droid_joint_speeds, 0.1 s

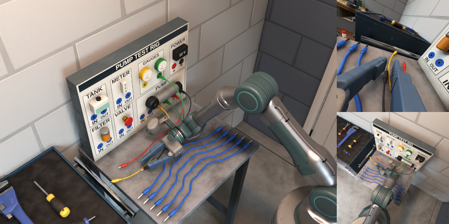R joints -7 49 99 93 68 26, 620 308 921, 12 95 -29, 99 -9 11, 16. Torso joints 134. Base. Camera -77 804 2057, 53 -47 -71, -67 -75 0

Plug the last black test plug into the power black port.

[0.00, 0.08, -0.08, -0.09, 0.02, 0.05, 0.82, 0.000, 0.000, 0.000, 0.00]
